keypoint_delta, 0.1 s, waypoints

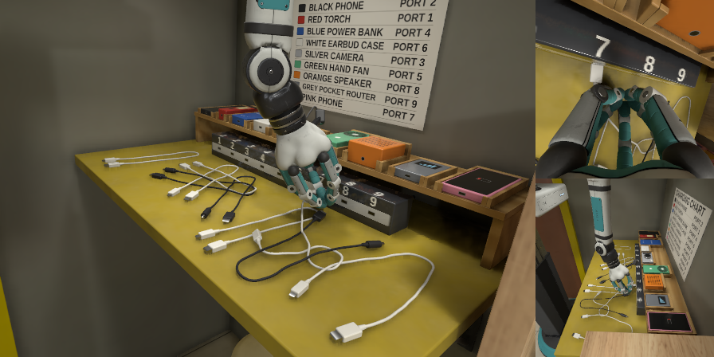R 117 257 631, 47 88 9, 8 7 -99, 8, tips 0 -13 146, 10 -3 146, 7 10 146, -7 9 146, -11 -4 146. Base. Camera 300, 2 34 94, 100 -5 0

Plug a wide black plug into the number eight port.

R499501498502498495501497512t500502499i497501499m498497499r502497499l503501499 B500500500
